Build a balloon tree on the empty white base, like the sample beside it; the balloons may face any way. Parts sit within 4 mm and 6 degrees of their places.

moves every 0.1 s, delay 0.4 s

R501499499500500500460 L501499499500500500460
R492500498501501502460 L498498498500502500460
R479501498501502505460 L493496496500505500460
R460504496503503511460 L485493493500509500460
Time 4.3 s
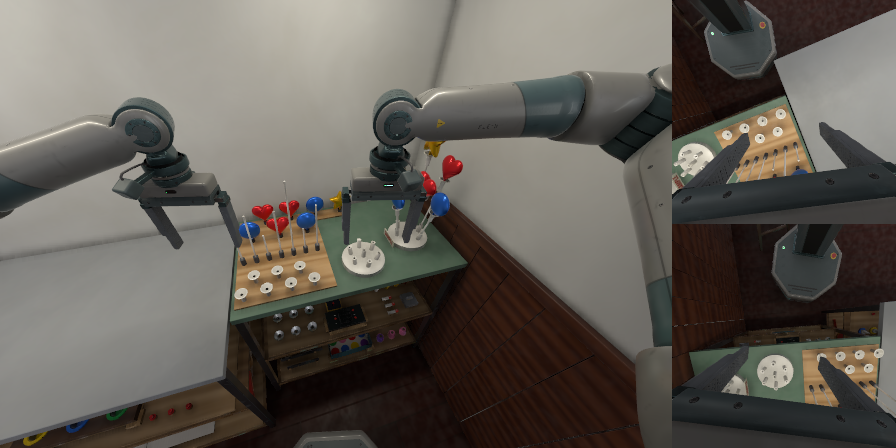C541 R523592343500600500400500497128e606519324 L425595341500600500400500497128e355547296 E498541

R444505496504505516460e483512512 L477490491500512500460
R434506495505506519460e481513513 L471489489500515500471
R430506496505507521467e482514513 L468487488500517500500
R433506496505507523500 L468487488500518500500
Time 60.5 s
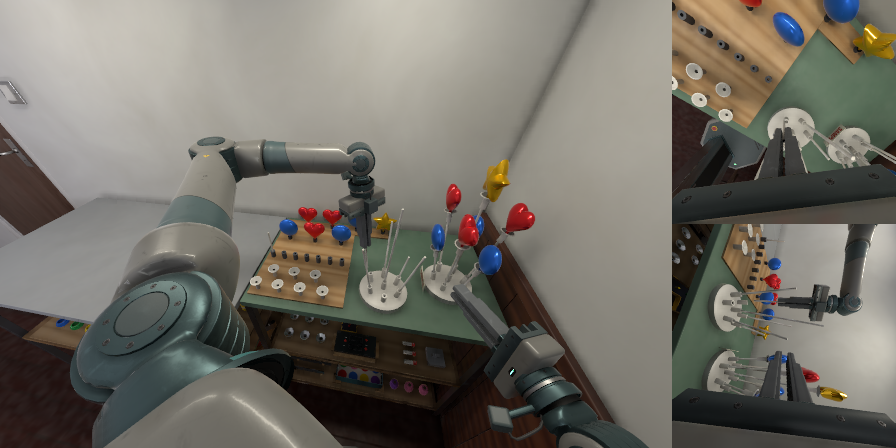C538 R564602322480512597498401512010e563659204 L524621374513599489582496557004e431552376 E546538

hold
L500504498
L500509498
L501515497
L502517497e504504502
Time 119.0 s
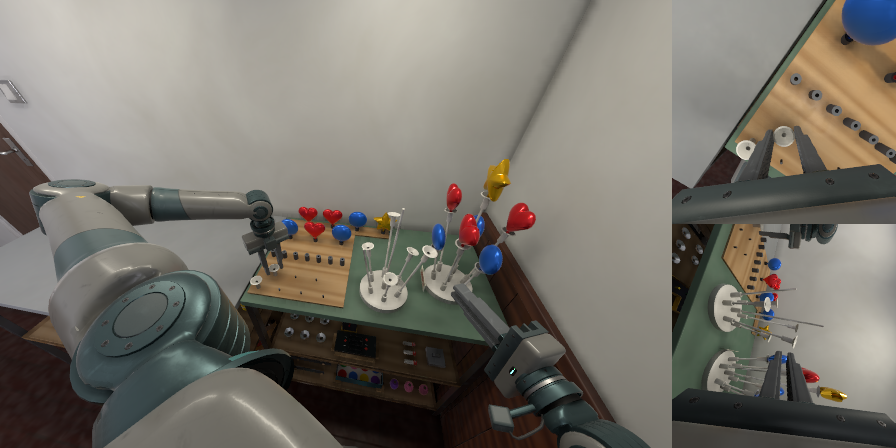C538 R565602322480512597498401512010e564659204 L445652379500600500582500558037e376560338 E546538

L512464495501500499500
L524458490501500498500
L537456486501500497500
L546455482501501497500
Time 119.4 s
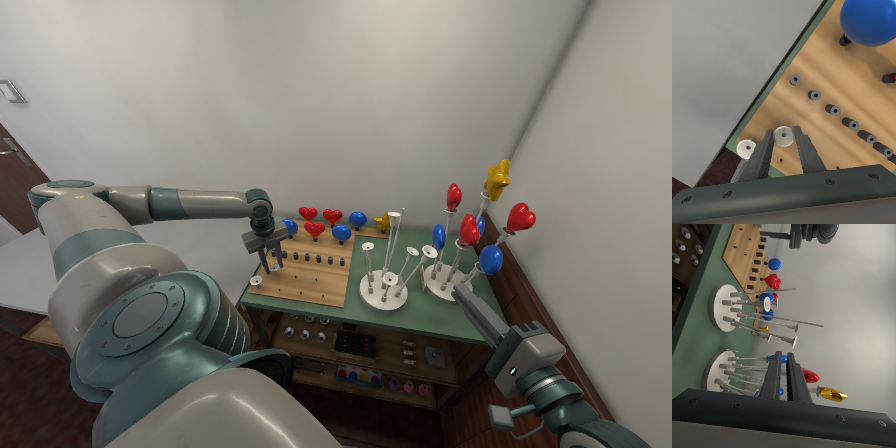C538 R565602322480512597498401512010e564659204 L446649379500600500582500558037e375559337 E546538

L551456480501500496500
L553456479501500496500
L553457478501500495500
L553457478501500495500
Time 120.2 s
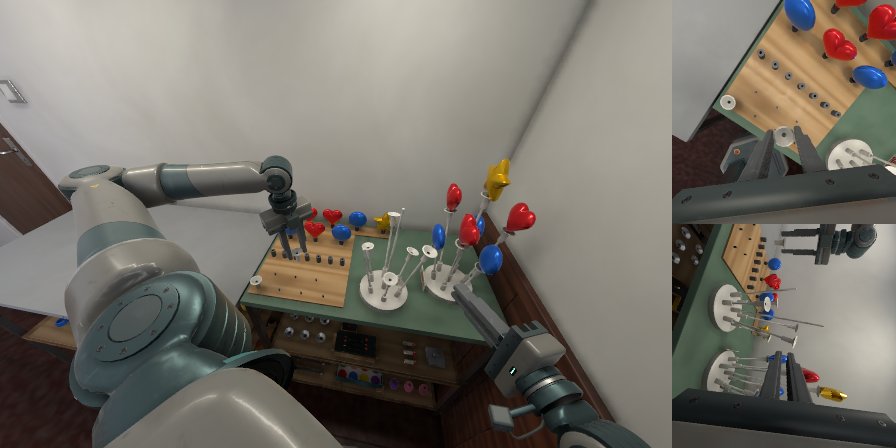C538 R565602322480512597498401512010e564659204 L474620369508600503581491557037e386556349 E546538

L556459479501500495500e547472531
L555461479501500495500
L552466480501500496500
L546474482
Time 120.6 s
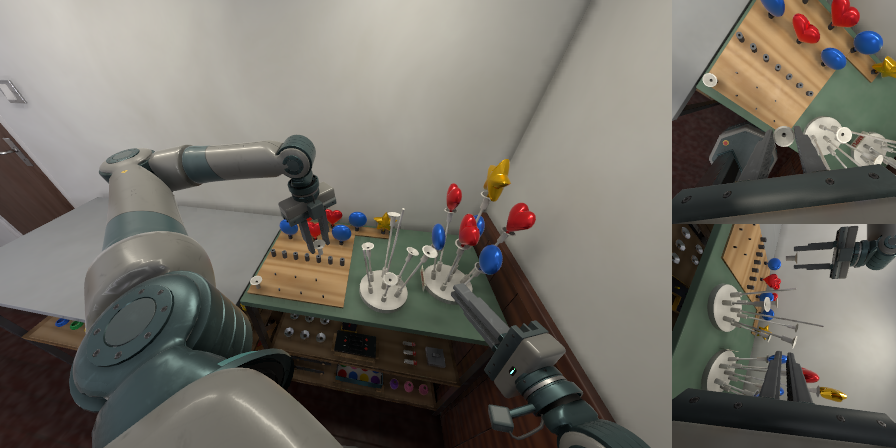C538 R565602322480512597498401512010e564659204 L492607362514599506581486557037e399551361 E546538

L534487488500500498500
L522498493500500498500
L510504496
hold
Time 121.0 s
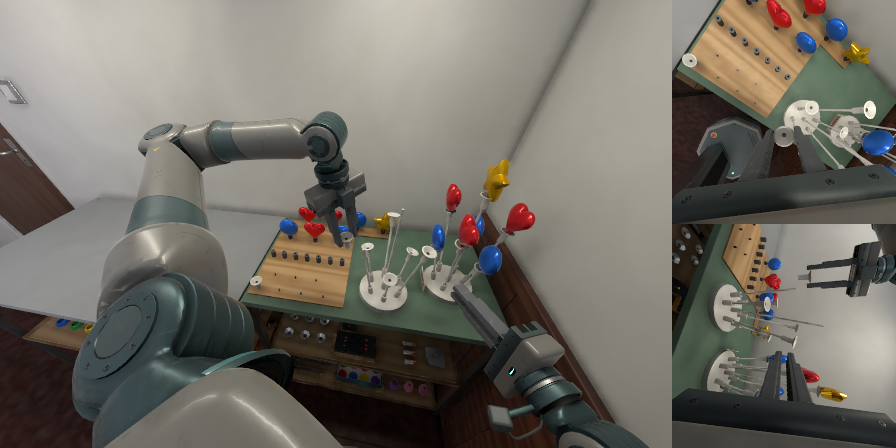C538 R565602322480512597498401512010e563659204 L510595355518598507580481557037e417541370 E546538

hold
hold
hold
L501502499501500500500
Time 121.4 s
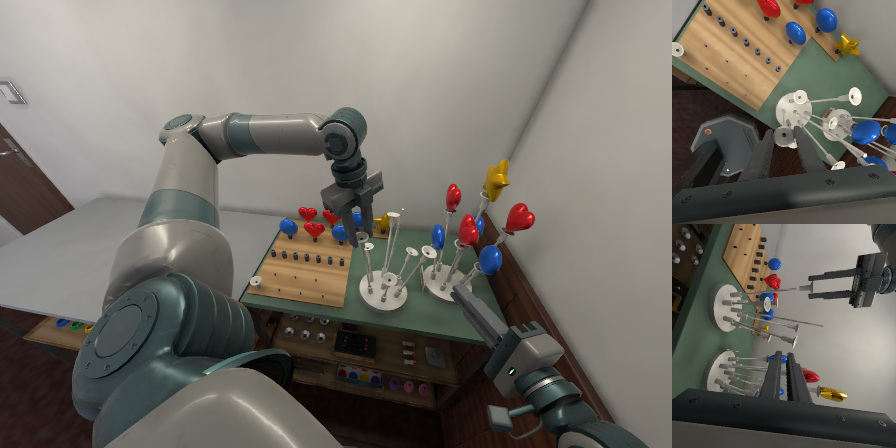C538 R564602322480512597498401512010e563659204 L516595354519598507580480557037e422540372 E546538

L501506500502500499500
L502508500
L502509499
L502510499501500500500
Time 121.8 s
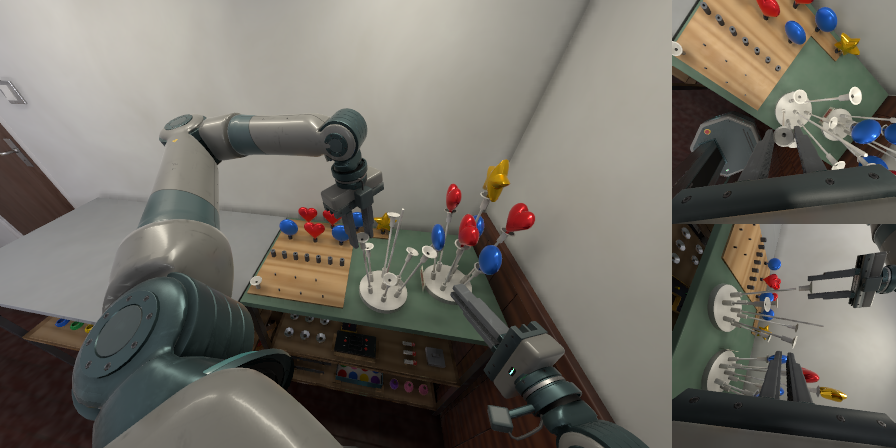C538 R564602322480512597498401512010e563659204 L516595354520598507580480557037e422540372 E546538

L502511499
L502508499
L501504499
hold
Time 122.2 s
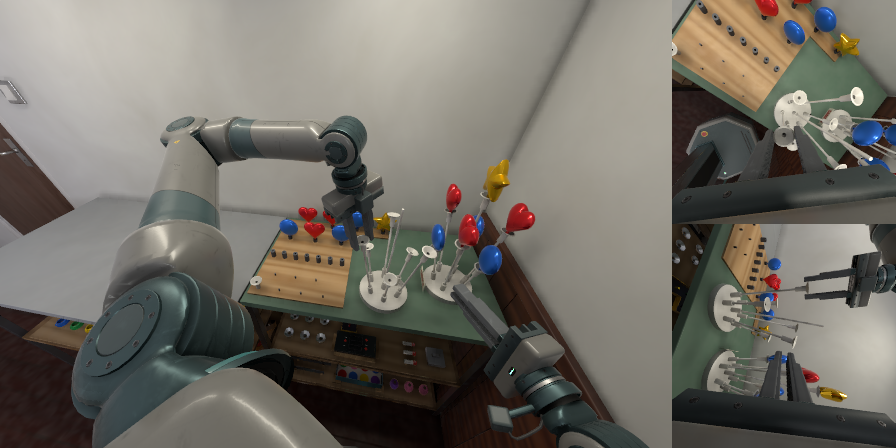C538 R564602322480512597498401512010e563659204 L517598354520598509580478556037e422541372 E546538

hold
L500500499500500500517
hold
hold
hold
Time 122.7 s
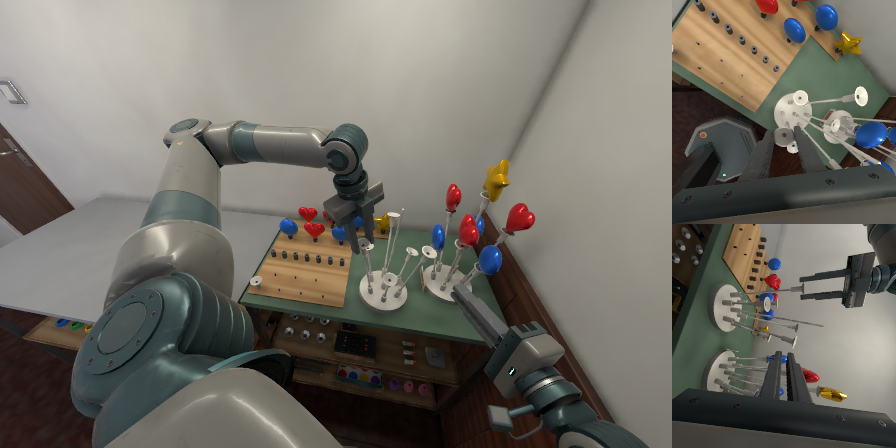C538 R564602322480512597498401512010e563659204 L517601354520597509580478556037e423542373 E546538

L499493498
L497484497
L490479498
L480480502500501501500
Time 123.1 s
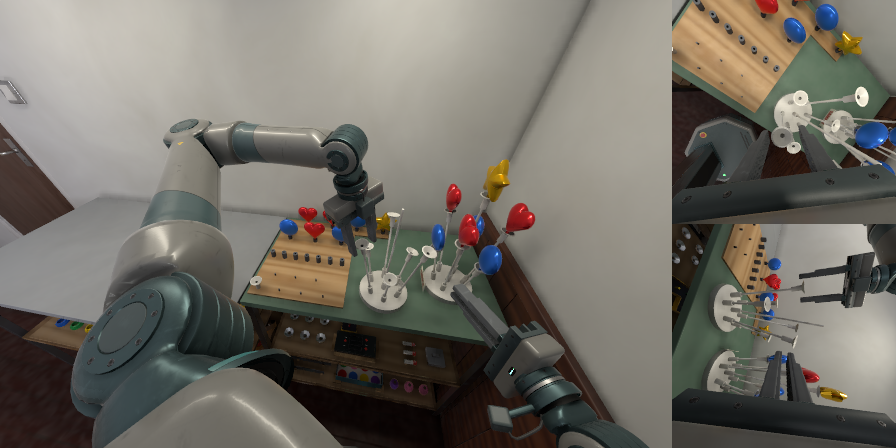C538 R564602322480512597498401512010e563659204 L517601354520598509580478556054e423542373 E546538

L466488507499502502500
L452497512499503503500
L443507513499504503500
L438516513499504504500
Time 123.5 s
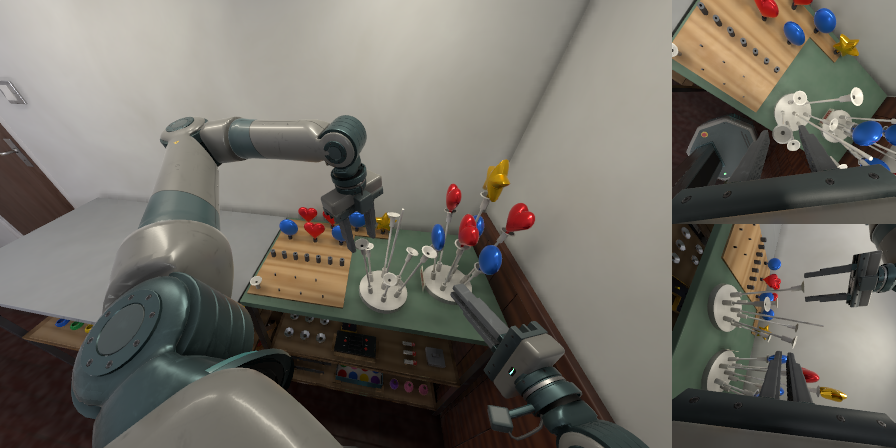C538 R564602322480512597498401512010e563659204 L514596355520598509580478556054e420541371 E546538

L438523510499505505500
L439528507499505505500
L441531504499506505500
L442534503499506505500e457524458
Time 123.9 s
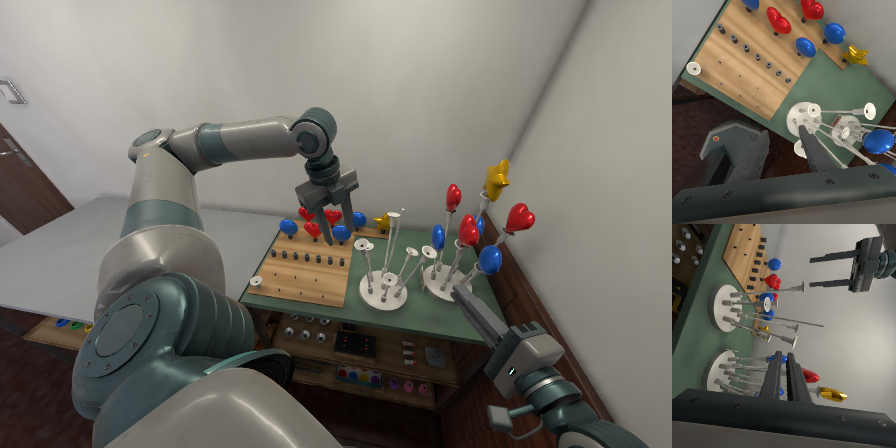C538 R564602322479512597498401512010e564659204 L497597359518598507583481553054e403548363 E546538

L443536502499506506500e462523459
L444538503499506506500
L446539503499506505500
L446541502499505505500
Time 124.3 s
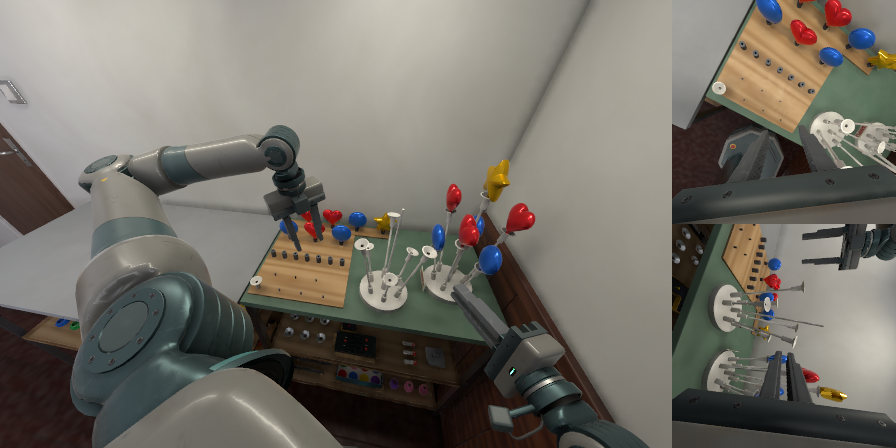C538 R565602322479512597498401512010e564659204 L476607362513599504587487547054e385556349 E546538

L447541502499505505500e472511458
L448542503499505505500e476509461
L450543504500505504500e481508464
L453543504500504504500e484504469
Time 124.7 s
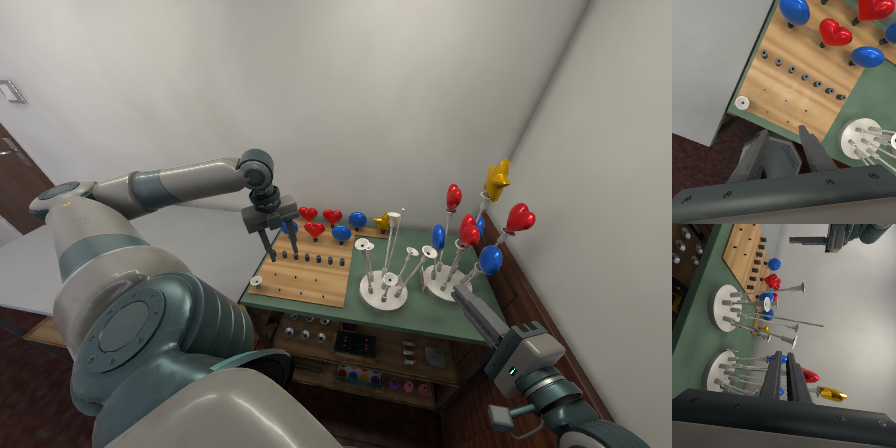C538 R565602322480512597498401512010e564659204 L458621363507600502591493541054e373562334 E546538

L462539503500503503500e489503477
L474533502500502503500e494501488
L487523501e498500496
L495512500e500500500
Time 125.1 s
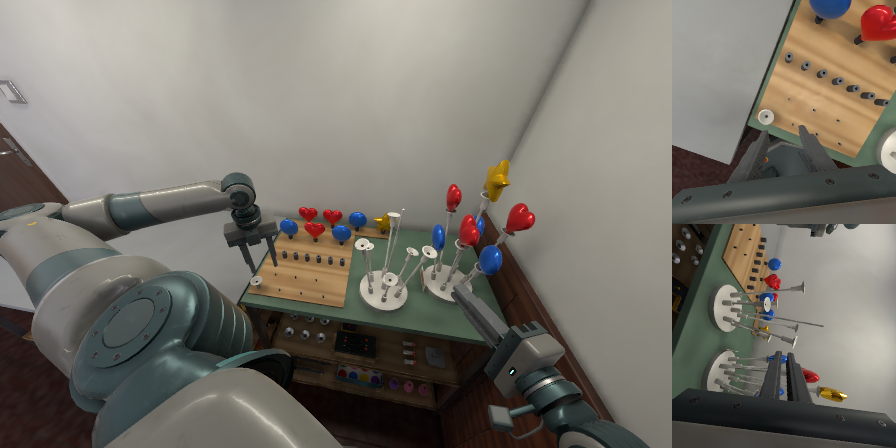C538 R565602323480512597498401512010e564659204 L441636365502600500593498536054e366565322 E546538

hold
hold
hold
L500506499500500500490
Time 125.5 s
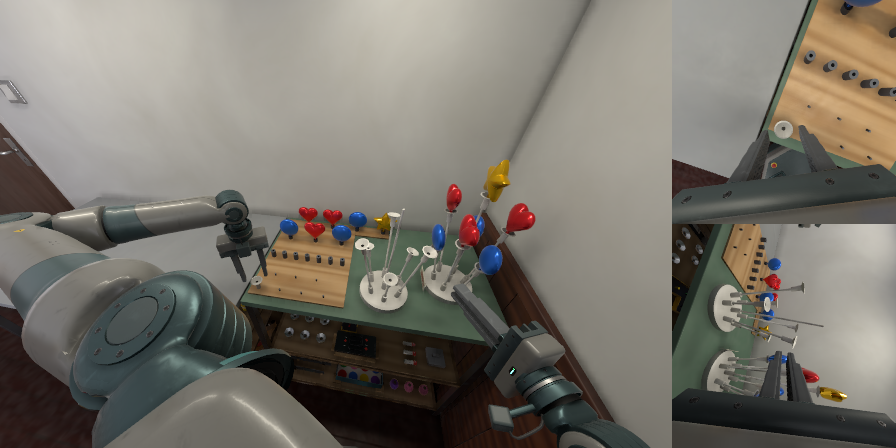C538 R565602323480512597498401512010e564659204 L434646366500600500594500534054e365565319 E546538

L501513500
L501518500
L501516500
L500511498
Le500504499
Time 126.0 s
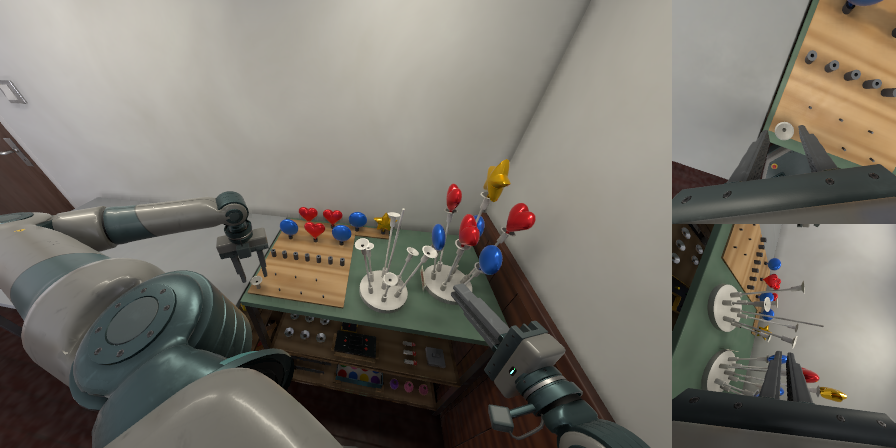C538 R565602323480512597498401512010e564659204 L434647366500600500594500534045e365565319 E546538

hold
hold
hold
L500499499500500500497
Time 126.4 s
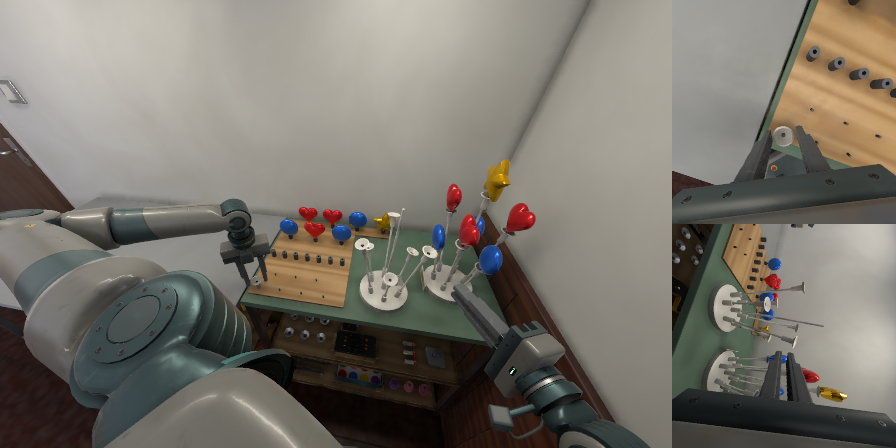C538 R565602323480512597498401512010e564659204 L434653366500600500594500534044e365565320 E546538

L500499499500500500496
hold
L500498499501500500497
hold
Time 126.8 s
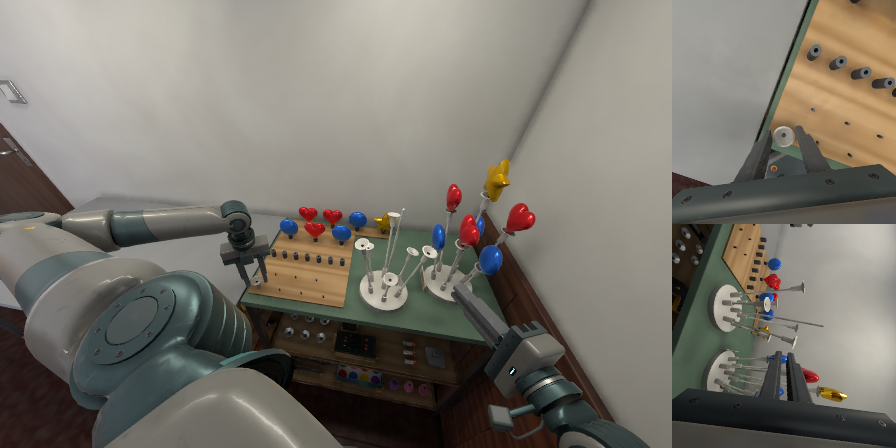C538 R565602323480512597498401512010e564659204 L434653366500600500594500534042e365566320 E546538

L500498499500500500497
hold
hold
L500497499
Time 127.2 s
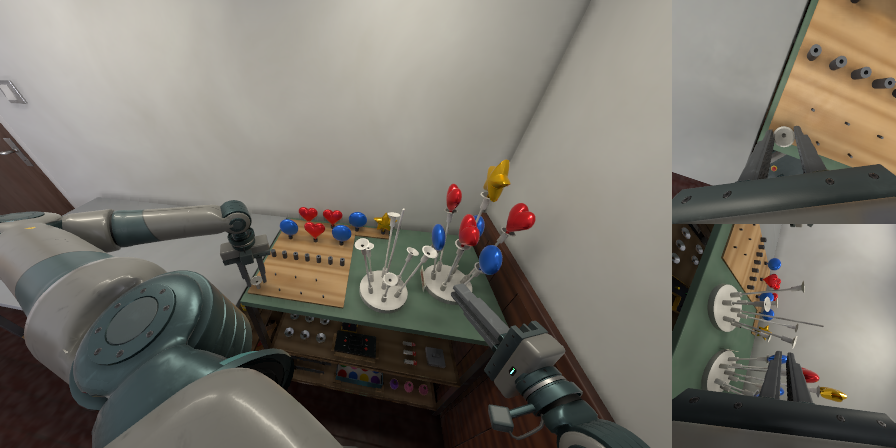C538 R565602323480512597498401512010e564659204 L434653366500600500594500534037e365566320 E546538

L500487499
L502475499
L511460498e501498503
L522451498e506499513
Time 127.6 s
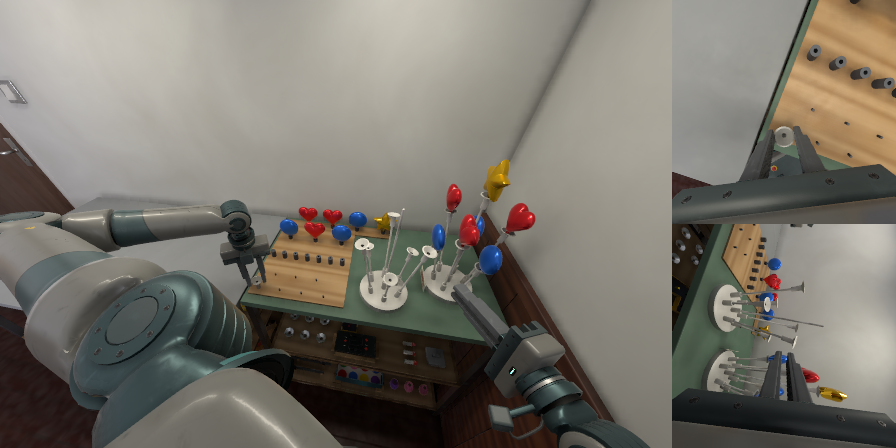C538 R565602323480512597498401512010e564659204 L434653366500600500594500534036e365566320 E546538

L535449498
L544451497
L550454497
L553456496
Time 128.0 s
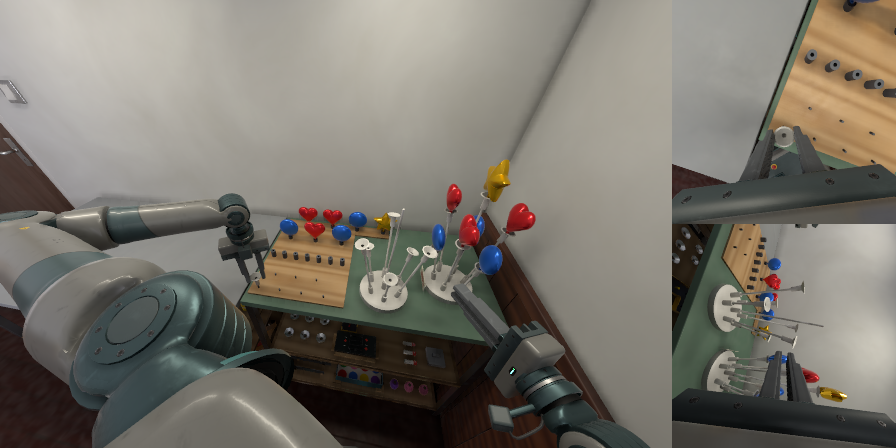C538 R565602323480512597498401512010e564659204 L436644366500600500594500534036e366565321 E546538

L554457496
L554458496
L554458497500500501500
L554459497
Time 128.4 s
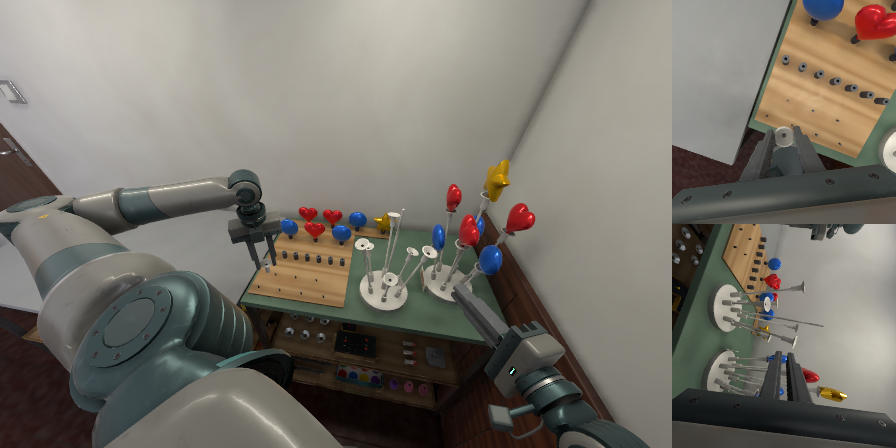C538 R565602323480512597498401512010e564659204 L450628366500600500594500534036e374562335 E546538

L554459497
L555459497499500500500
L555459497e556472537
L555459497e558470533
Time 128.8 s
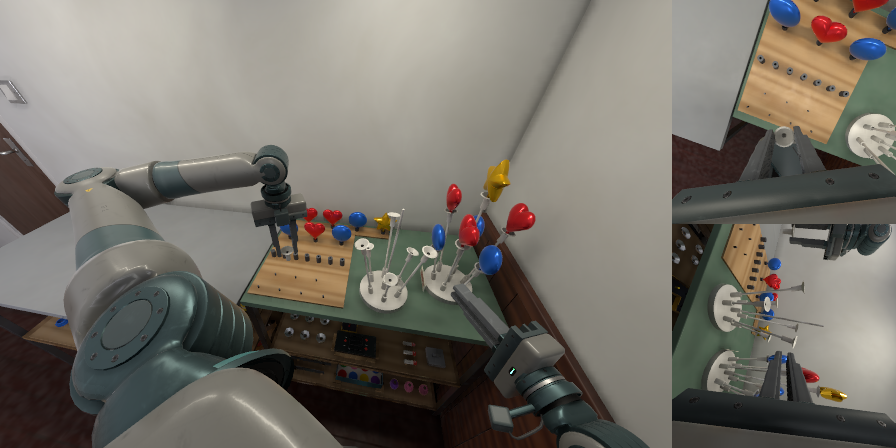C538 R565602322480512597498401512010e564659204 L469613365499600500594501534036e389555352 E546538

L555459497e557468528
L555460497500500500500e558468524
L555460497
L555461497
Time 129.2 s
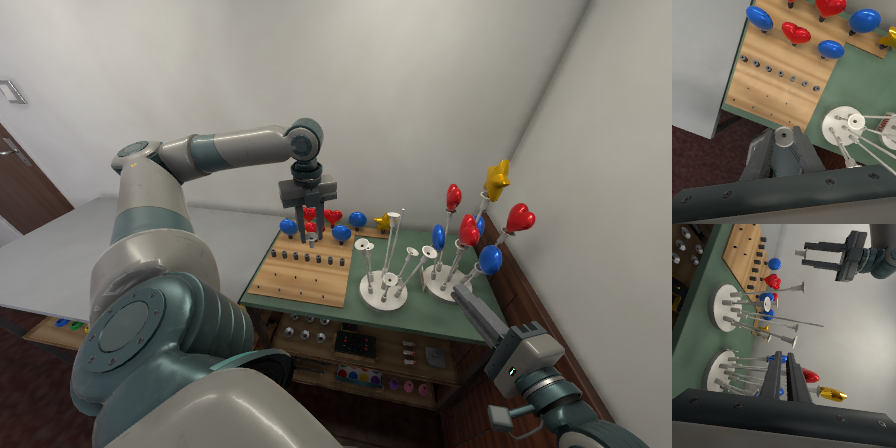C538 R565602322480512597498401512010e563659204 L487600364498600499594502534036e408546366 E546538

L556462498500500500500
L557463498
L558463498500500500500
L557465498e560473502
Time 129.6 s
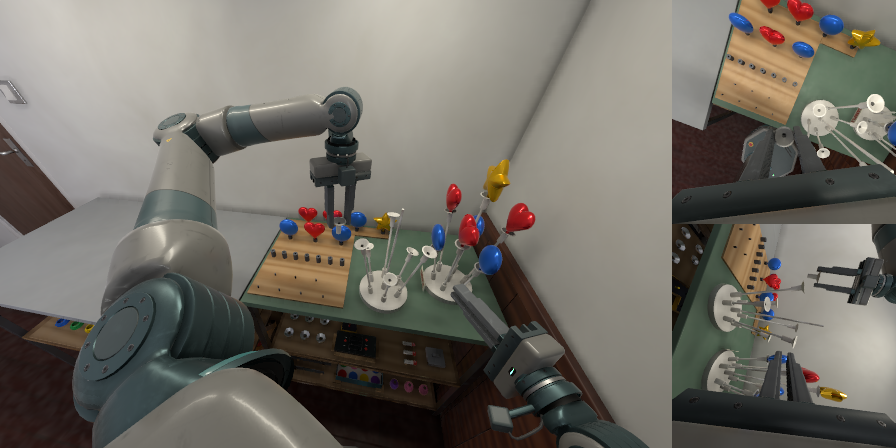C538 R565602322480512597498401512010e563659204 L506586364498600499594502534036e427535373 E546538

L553471498e555476499
L546478498e547480497
L532491498
L519500498
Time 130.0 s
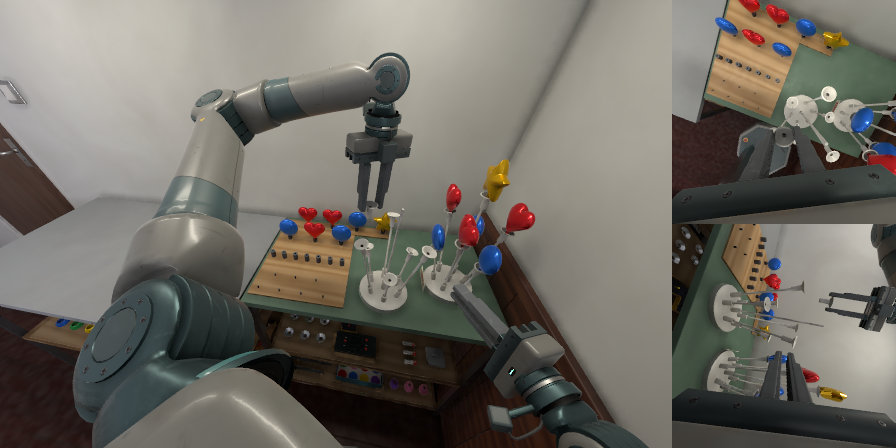C538 R564602322480512597498401512010e563659204 L525574364497600499594503534036e448525376 E546538

L507505499
L502503499500500500500
hold
L500499498
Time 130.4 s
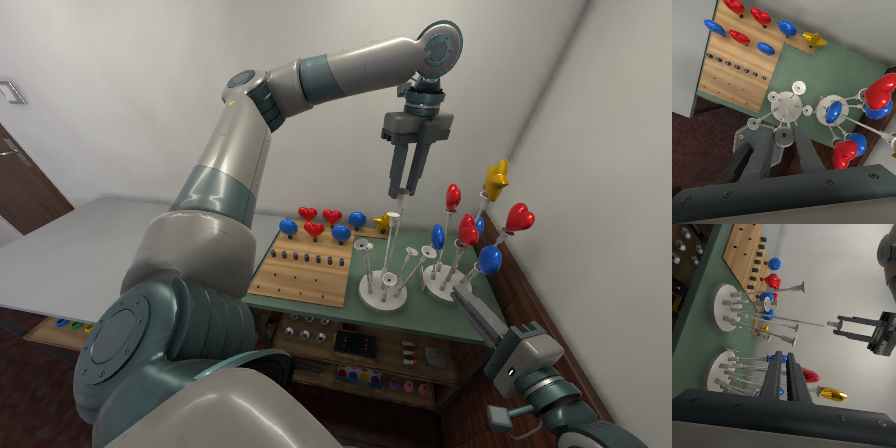C538 R564602322480512597498401512010e563659204 L540567363497600499594503534036e460521375 E546538

hold
hold
hold
L499499498
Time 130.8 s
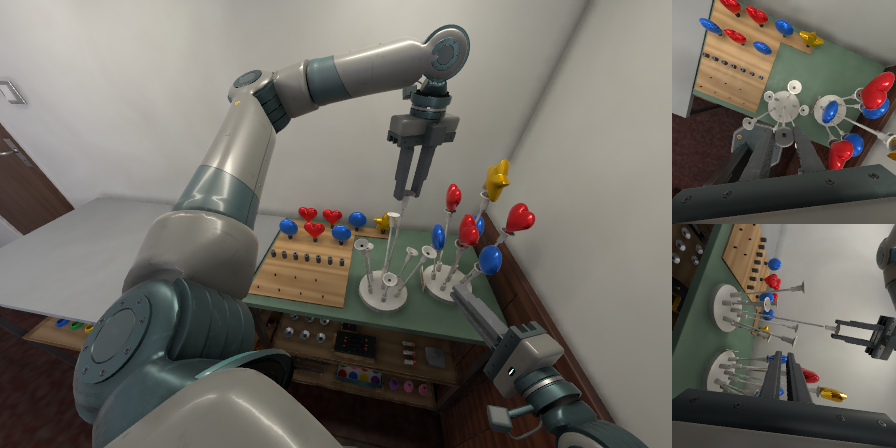C538 R564602322480512597498401512010e563659204 L541569363497600498594503534036e462521375 E546538

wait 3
L499502498501500499500
L499506498
L499509498
L500509498501500499500
L500510498
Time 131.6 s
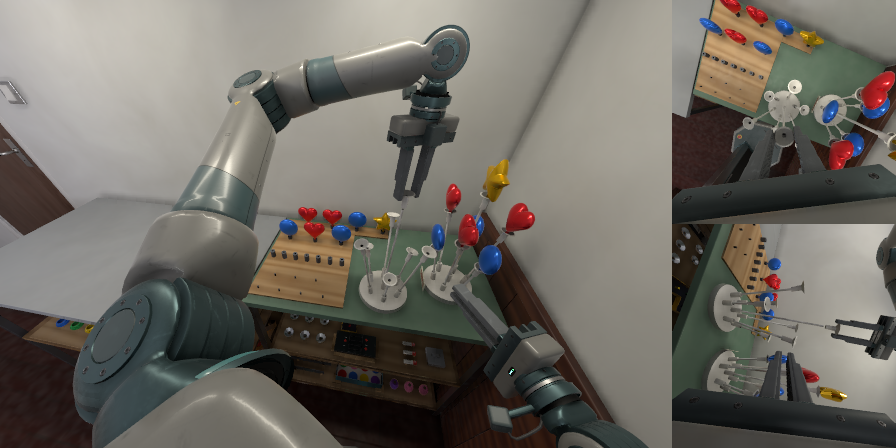C538 R564602322480512597498401512010e563659204 L541569363497600498594503534036e461521375 E546538

L500510498
L499508498
hold
hold
